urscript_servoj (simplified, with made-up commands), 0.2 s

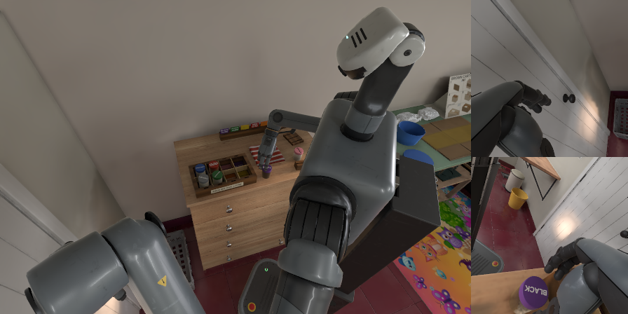R joints -26 42 2 125 77 -84 -77, 309 -292 89, 1 0 -100, 0 100 0, 57, tips 17 10 124, 27 83 125, 6 84 125, -13 41 67. L joints -11 60 49 133 76 -101 17, 397 457 457, 0 0 -100, -100 0 0, 96, tips 17 13 122, 29 -106 123, 6 -107 125, -18 -107 121. Torso joints 927. Base. Camera 116 473 920, 30 -63 -72, -89 -45 2
right: servoj([-0.4474, 0.7354, 0.0400, 2.1843, 1.3363, -1.4711, -1.3446])
right: rq_move(102)
right: set_thumb([0.017, 0.010, 0.124])
right: set_index([0.027, 0.083, 0.125])
right: set_middle([0.006, 0.084, 0.125])
right: set_ring([-0.013, 0.041, 0.067])
left: servoj([-0.1883, 1.0532, 0.8509, 2.3177, 1.3233, -1.7582, 0.2955])
left: rq_move(0)
left: set_thumb([0.017, 0.013, 0.122])
left: set_index([0.029, -0.106, 0.123])
left: set_middle([0.006, -0.107, 0.125])
left: set_ring([-0.018, -0.107, 0.121])
set_torso([0.927])
set_base([0.000, 0.000, 0.0000])

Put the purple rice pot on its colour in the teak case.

right: servoj([-0.4699, 0.7250, 0.0192, 2.1898, 1.3113, -1.4490, -1.3550])
right: rq_move(89)
right: set_thumb([0.017, 0.008, 0.124])
right: set_index([0.027, 0.086, 0.125])
right: set_middle([0.006, 0.087, 0.125])
left: servoj([-0.1887, 1.0524, 0.8520, 2.3177, 1.3237, -1.7586, 0.2947])
set_base([0.000, 0.000, -0.0002])
